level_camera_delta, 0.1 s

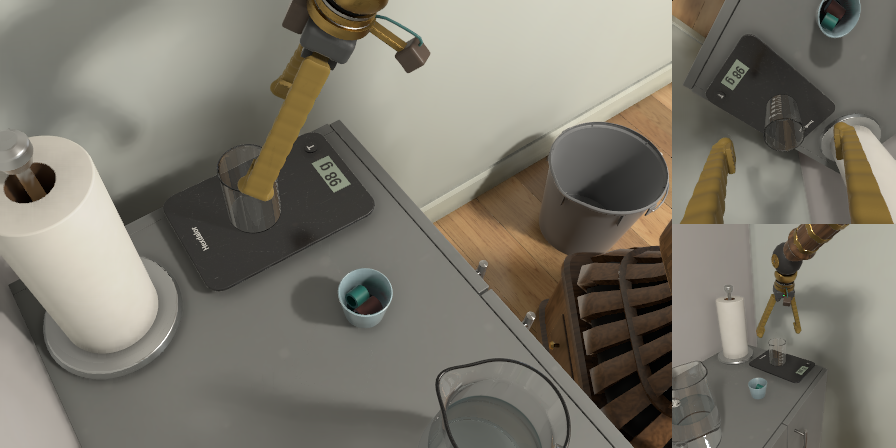R -86 646 558, -39 92 7, -19 0 -98, 140. Camera 844, -1 83 55, 100 1 0

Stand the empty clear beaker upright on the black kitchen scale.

R502495500500500500500
